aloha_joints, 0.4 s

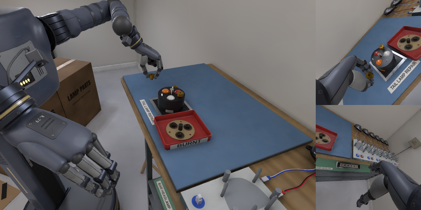R joints 69 70 -44 136 70 -95 58, 430 -261 208, 0 0 -100, 100 0 0, 96, tips 15 -12 123, 21 106 124, 4 106 125, -13 107 122, -28 104 102. L joints 107 69 -104 137 59 -83 86, 446 260 139, 0 0 -100, -96 -26 0, 16, tips 15 -32 124, 24 -63 125, 5 -62 125, -10 -41 57, -22 -41 52. Torso joints 692. Base. Camera 595 -430 497, -14 79 -59, 98 18 1
[1.864, 1.198, -1.807, 2.387, 1.031, -1.450, 1.498, 0.17, 0.015, -0.032, 0.124, 0.024, -0.063, 0.125, 0.005, -0.062, 0.125, -0.010, -0.041, 0.057, -0.022, -0.041, 0.052, 1.198, 1.215, -0.776, 2.378, 1.223, -1.659, 1.013, 1.00, 0.015, -0.012, 0.123, 0.021, 0.106, 0.124, 0.004, 0.106, 0.125, -0.013, 0.107, 0.122, -0.028, 0.104, 0.102, 0.692, 0.000, 0.000, 0.000]

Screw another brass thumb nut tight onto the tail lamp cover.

[1.915, 0.707, -1.890, 2.071, 1.342, -1.855, 2.409, 0.01, 0.016, -0.046, 0.120, 0.022, -0.056, 0.123, 0.005, -0.054, 0.122, -0.010, -0.044, 0.055, -0.021, -0.041, 0.052, 1.200, 1.216, -0.773, 2.379, 1.229, -1.660, 1.013, 1.00, 0.015, -0.012, 0.123, 0.021, 0.106, 0.124, 0.004, 0.106, 0.125, -0.013, 0.107, 0.122, -0.028, 0.104, 0.102, 0.691, 0.000, 0.000, 0.000]
